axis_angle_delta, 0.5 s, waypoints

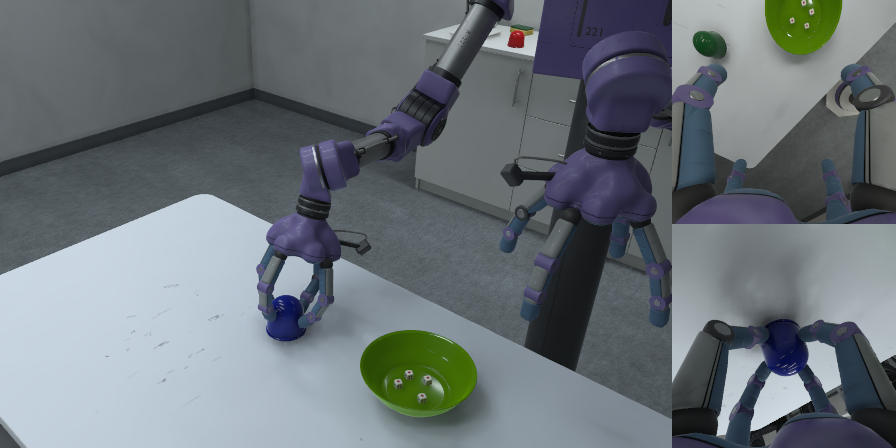R 712 -450 43, 37 -9 -92, 90 -21 39, 65, tips 0 -42 179, 42 0 179, -1 42 178, -38 0 179. L 737 15 274, 0 0 -100, -40 -92 0, 195, tips 0 110 179, 110 0 179, 0 -110 179, -110 0 179. Camera 1504 11 742, -79 -36 -49, -43 90 1

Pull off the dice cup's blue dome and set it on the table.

right position: 0.0 0.0 -0.1; rotation: 0.21 0.98 -0.01 0.1; gripper: 7.0; thumb: 0.0 -0.3 0.0; index: 0.3 0.0 0.0; middle: 0.0 0.3 0.0; ring: -0.3 0.0 0.0
left position: 0.0 0.0 0.0
